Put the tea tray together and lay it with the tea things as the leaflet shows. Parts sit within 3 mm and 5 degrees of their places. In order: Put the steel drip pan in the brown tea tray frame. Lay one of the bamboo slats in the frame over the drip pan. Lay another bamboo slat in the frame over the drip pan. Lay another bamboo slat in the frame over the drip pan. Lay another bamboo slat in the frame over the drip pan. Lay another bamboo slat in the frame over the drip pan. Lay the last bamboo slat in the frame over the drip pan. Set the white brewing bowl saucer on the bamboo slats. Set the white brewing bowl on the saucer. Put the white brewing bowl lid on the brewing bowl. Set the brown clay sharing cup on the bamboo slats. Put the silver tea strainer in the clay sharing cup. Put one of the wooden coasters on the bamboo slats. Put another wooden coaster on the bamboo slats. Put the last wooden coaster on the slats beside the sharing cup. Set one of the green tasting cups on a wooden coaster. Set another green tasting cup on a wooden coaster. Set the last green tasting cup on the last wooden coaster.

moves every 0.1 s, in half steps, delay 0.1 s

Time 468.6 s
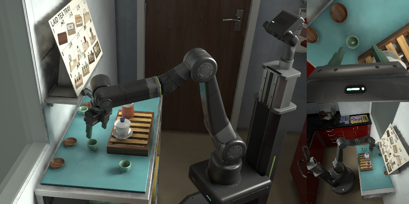C531 R446709524484598512557499582076e545632528

R433516417498484501500
R420520431500484500500
R410524446499486502500
R410526461499486502500
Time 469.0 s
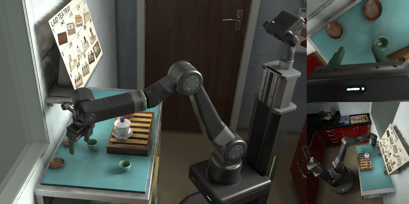C531 R432713510483598511548499588076e530643519

R417526471499488502500
R443522481501492502500
R468516488501494502500
R488508495
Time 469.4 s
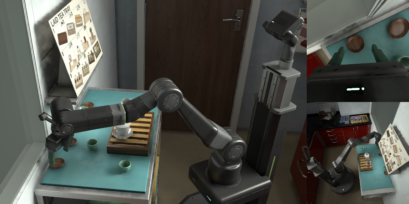C531 R416719504481598509541499591076e518654515

hold
hold
hold
R502508499
